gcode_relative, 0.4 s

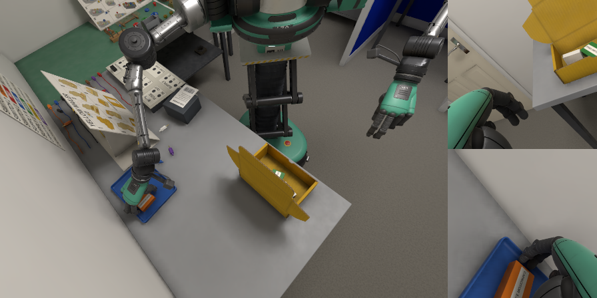R 582 -528 827, -11 -13 -98, 78 -63 0, 80, tips 15 -1 124, 24 94 125, 6 94 126, -10 40 66, -22 39 60. L 439 242 967, 13 -6 -99, -88 46 -15, 60, tips 15 -9 124, 24 -84 125, 6 -84 125, -10 -40 66, -22 -39 60. Base. Camera 810 -163 1559, -49 -9 -87, 3 99 -12

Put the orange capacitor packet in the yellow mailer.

T1 G91 G1 X1.3 Y-2.3 Z-6.4 A0.0 B0.0 C0.0 S59.7
T1 M100 (thumb) -0.1 12.1 0.0
T1 M100 (index) -0.1 -7.8 0.0
T1 M100 (middle) 0.0 -12.6 -0.2
T2 G91 G1 X0.0 Y0.0 Z0.0 A0.0 B0.0 C0.0 S59.7
